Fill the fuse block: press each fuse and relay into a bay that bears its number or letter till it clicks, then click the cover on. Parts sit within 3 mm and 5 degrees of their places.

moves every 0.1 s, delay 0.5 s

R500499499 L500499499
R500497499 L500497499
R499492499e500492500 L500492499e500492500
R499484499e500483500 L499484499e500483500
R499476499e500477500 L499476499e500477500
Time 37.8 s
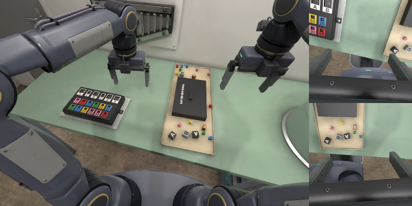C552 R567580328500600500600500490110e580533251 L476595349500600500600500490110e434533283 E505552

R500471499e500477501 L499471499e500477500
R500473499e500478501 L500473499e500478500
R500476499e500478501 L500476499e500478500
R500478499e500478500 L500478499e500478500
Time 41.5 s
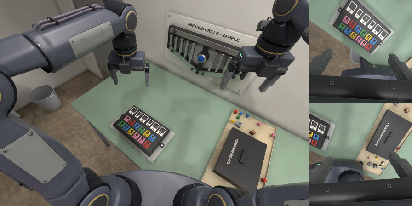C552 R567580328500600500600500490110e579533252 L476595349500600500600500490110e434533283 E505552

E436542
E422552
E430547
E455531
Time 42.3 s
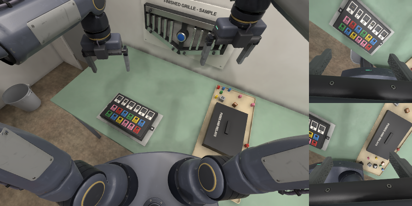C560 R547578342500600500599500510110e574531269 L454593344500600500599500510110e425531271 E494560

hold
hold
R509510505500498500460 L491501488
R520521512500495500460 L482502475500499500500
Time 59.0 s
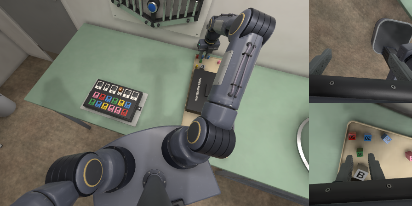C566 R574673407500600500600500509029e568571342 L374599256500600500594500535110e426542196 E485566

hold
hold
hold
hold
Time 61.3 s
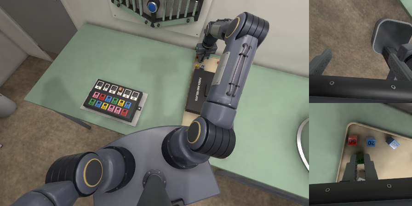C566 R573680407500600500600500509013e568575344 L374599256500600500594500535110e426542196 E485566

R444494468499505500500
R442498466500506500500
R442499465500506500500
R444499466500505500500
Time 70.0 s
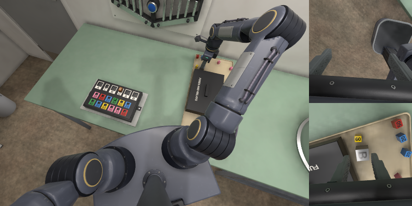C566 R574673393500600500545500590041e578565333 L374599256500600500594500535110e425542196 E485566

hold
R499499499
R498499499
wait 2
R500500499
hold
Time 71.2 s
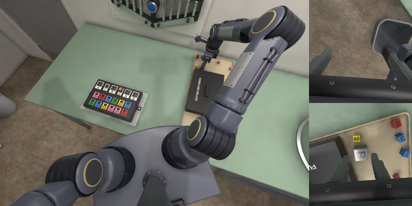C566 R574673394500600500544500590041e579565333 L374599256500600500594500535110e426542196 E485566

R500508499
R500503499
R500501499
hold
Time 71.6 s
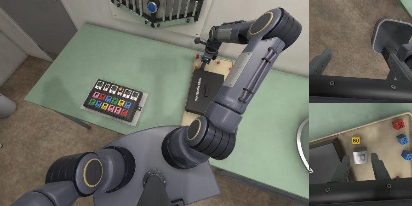C566 R574677394500600500544500590041e579567334 L374599256500600500594500535110e426542196 E485566

hold
hold
R500499499500500500460
hold
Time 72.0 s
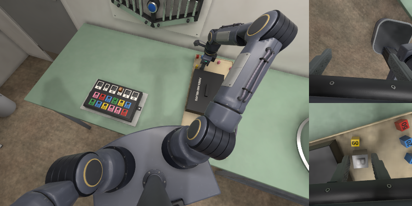C566 R574680394500600500544500590041e579569336 L374599256500600500594500535110e426542196 E485566

hold
hold
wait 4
R500491499
R500477499
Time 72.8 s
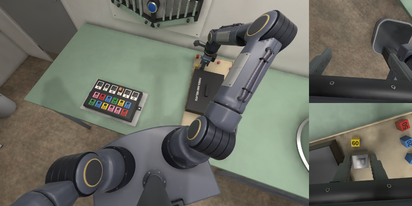C566 R574680394500600500544500590028e579569336 L374599256500600500594500535110e426542196 E485566

R495462497
R487453493
R473457486500499500500
R459472478500498500500
R448486472500498500500
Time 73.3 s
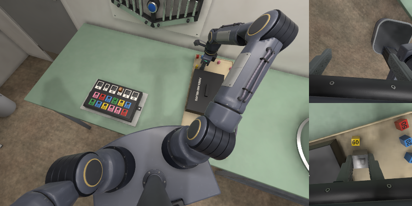C566 R574678394500600499544500590027e579569335 L374599256500600500594500535110e425542196 E485566

R444495470500498500500
R444498470500498500500
R444500470499498501500
R442500469499498501500
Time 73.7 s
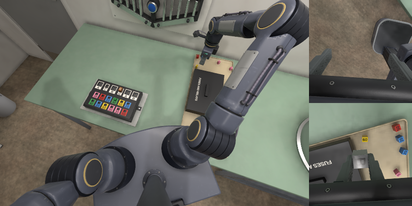C566 R567662390500600500544500590027e576558329 L374599256500600500594500535110e425542197 E485566

R444499470500498500500
R444499470500498500500e477494502
R443499470500497501500e476496503
R444500471e473498504
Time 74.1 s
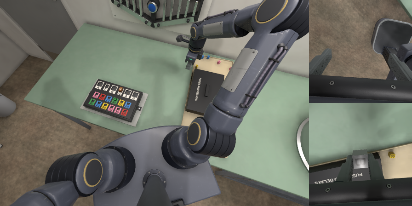C566 R544660378501600500541499591027e568549325 L374599256500600500594500535110e426542197 E485566

R442500469500498500500e468498504
R442499469500498500500
R444499470500498500500
R444500470500498501500
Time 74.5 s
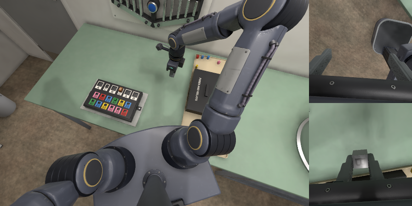C566 R521660366501600500538500592027e559546325 L374599256500600500594500535110e426542197 E485566

R445502471500498501500
R451507474500498501500
R464514480500498500500
R478517488
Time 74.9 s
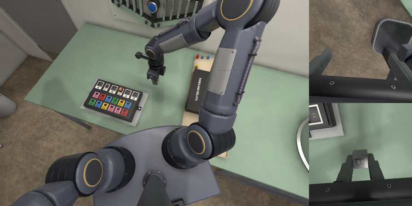C566 R497660354500600500535500594027e546545326 L374599256500600500594500535110e426542197 E485566

R491516495
R499510499
R502504499
hold
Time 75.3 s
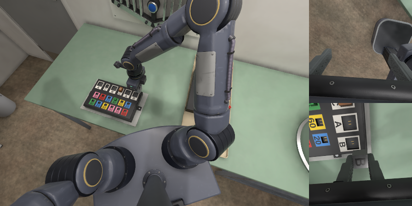C566 R476662343500600500533500595027e530546327 L374599256500600500594500535110e426542197 E485566

hold
R501499500
R501500500
R502501501
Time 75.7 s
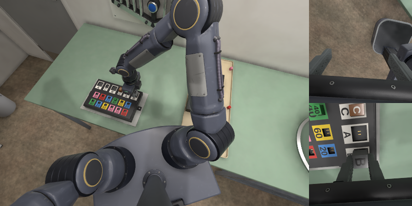C566 R471668341500600500532500595027e522550329 L374599256500600500594500535110e426542197 E485566

R503503501
R502504501
R501506500
R501509499
R501513500
R501518500
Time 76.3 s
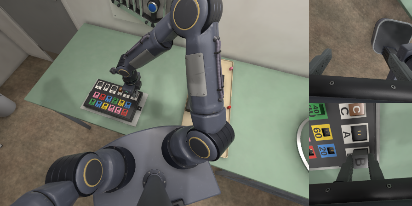C566 R472668341500600500532500595027e522550329 L374599256500600500594500535110e426542197 E485566

R501519500
R501517500
R502512500
R502503500
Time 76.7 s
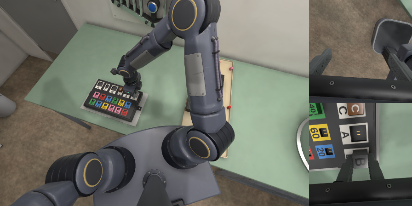C566 R472670341500600500532500595027e521551330 L374599256500600500594500535110e426542197 E485566

R502498500
R501497500
hold
R501497500
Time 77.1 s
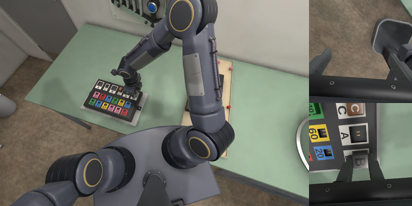C566 R471671342500600500532500595027e520552331 L374599256500600500594500535110e426542197 E485566

hold
R501497500500500500514
hold
hold
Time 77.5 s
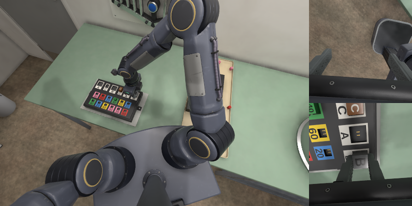C566 R472671341500600500532500595027e521552330 L374599256500600500594500535110e426542197 E485566

hold
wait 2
R501493499
R501480499
R505472501500498500500
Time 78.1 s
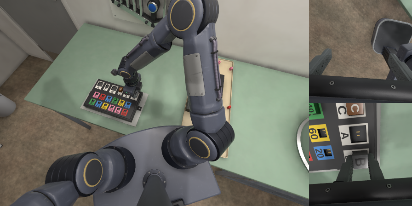C566 R472671341500600500532500595029e520552330 L374599256500600500594500535110e426542197 E485566

R511473504500496500500
R522480512500491500485
R537490521499485500500
R549500527499480500500
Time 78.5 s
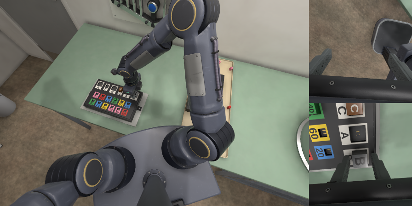C566 R472669341500600500532500595041e521551330 L374599256500600500594500535110e426542197 E485566

R555505530500478500500
R555507531501477500500
R553507530501478500500
R553507530500478500500
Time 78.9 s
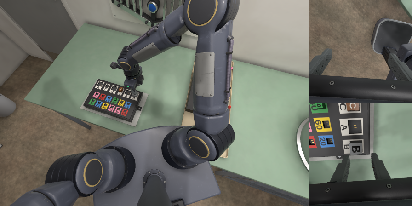C566 R476659344500600500526500597041e530546327 L374599256500600500594500535110e426542197 E485566

R554507531500477500500
R554507531500477500500
R555508531501477499500
R554507531501477500500
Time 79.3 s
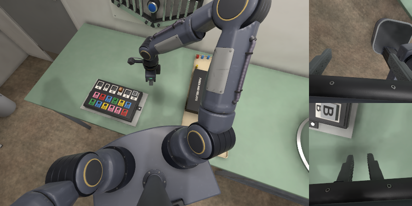C566 R497660356500600500496500600026e546547329 L374599256500600500594500535110e426542197 E485566

R553507530500477500500
R554507530500477500500e531520502
R553508530501477500500e529522502
R554508530501477500500
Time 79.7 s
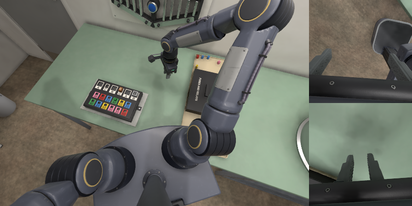C566 R518663368500600499465500594026e561551330 L374599256500600500594500535110e426542197 E485566

R551509529500478499500
R544510525500481499500
R531512518501486500500
R519510511501492500500
